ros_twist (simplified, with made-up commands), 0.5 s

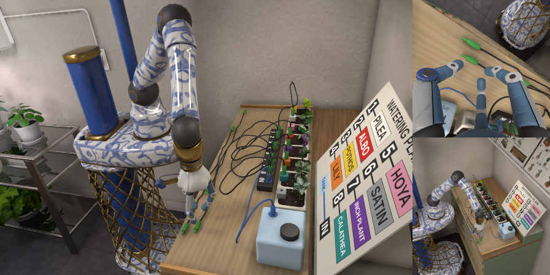R 351 -326 67, -1 1 -100, 0 100 1, 35, tips 0 -45 147, 14 8 147, -13 8 147. Base. Camera 622 -910 661, -31 81 -50, 95 29 -11

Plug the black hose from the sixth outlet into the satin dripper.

twist: {linear: {x: -0.001, y: -0.007, z: -0.050}, angular: {x: 0.00, y: 0.00, z: -0.10}}
gripper: {position: 0.035}
thumb: {thumb_x: 0.000, thumb_y: 0.000, thumb_z: 0.000}
index: {index_x: 0.000, index_y: 0.000, index_z: 0.000}
middle: {middle_x: 0.000, middle_y: 0.000, middle_z: 0.000}
cmd_vel: {linear: {x: 0.000, y: 0.000}, angular: {z: 0.000}}
